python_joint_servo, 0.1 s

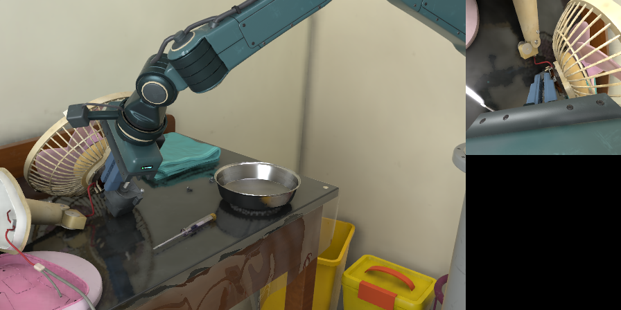R joints -16 59 70 37 30 -39, 650 34 74, 37 -44 -82, 38 -73 56, 6. Camera 537 856 426, -8 -93 -35, -100 7 4
arm.servo_j([-0.287, 1.022, 1.214, 0.650, 0.530, -0.677])
arm.gripper.move(0.006)

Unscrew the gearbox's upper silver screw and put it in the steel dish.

arm.servo_j([-0.286, 1.021, 1.213, 0.652, 0.529, -0.520])
arm.gripper.move(0.007)
